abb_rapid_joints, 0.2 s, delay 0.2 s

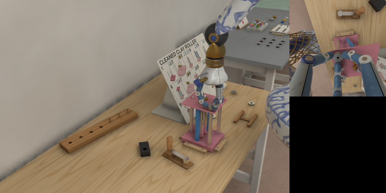R joints -77 25 -24 124 18 35 49, 268 311 202, 0 1 -100, 99 -17 0, 24, tips 0 -20 145, 18 10 146, -18 10 146. Torso joints 586. Base. Camera -532 914 785, 80 -35 -48, -42 -91 -5
MoveAbsJ [-77.1,24.5,-24.4,123.8,18.3,34.8,49.4], vmax, fine, tool0;
g_MoveTo 24.2;
Set_thumb [0.0,-20.0,145.2];
Set_index [17.5,10.0,145.8];
Set_middle [-17.6,9.9,145.6];
Set_torso [585.8];
Set_base [0.0,0.0,0.0];

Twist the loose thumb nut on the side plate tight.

MoveAbsJ [-69.8,24.6,-16.1,123.7,12.8,33.2,16.0], vmax, fine, tool0;
Set_thumb [0.0,-19.4,146.8];
Set_index [16.2,9.2,146.9];
Set_middle [-16.5,9.7,146.8];
Set_base [0.1,0.0,0.0];
